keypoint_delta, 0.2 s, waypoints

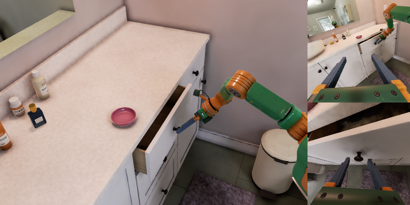R 85 846 831, -71 70 -3, 39 43 81, 56. L 233 622 266, -60 21 77, 80 18 57, 80. Camera 918, -3 64 77, 100 4 0

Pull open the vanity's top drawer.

R489510500499500500499500500 L500500500500500500500500500
